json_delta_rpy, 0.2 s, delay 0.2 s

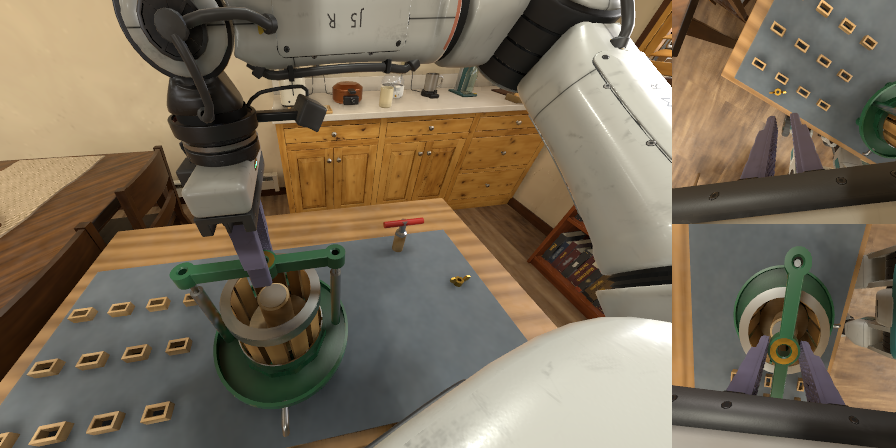R 381 -44 266, 0 0 -100, -95 31 0, 42. L 380 330 312, 0 0 -100, 38 -92 0, 19. Base. Head -28 41. Camera 145 -39 527, 67 -35 -66, -46 -89 0

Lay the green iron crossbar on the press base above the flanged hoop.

{"right": {"position": {"x": 0.1, "y": 0.2, "z": -4.9}, "grip": 0.25}}
